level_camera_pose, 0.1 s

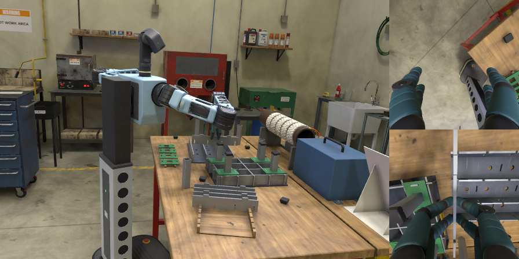R 140 462 1630, 0 100 1, -8 -1 100, 0, tips 19 -6 130, 19 8 130, -19 8 131, -19 -6 130. L -357 387 2138, 0 100 0, 85 0 -52, 112, tips 19 66 131, 19 -66 131, -19 -66 131, -19 66 131. Base. Camera 619, 1 25 97, 100 -6 0
R535615657500600501492499600000t500500500i500500500m500500500r500500500 L411597784500600500585500448112t500500500i500500500m500500500r500500500 B500500500

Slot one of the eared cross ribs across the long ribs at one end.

R535624661501600503491498600000t500526483i500463471m500462470r500537471
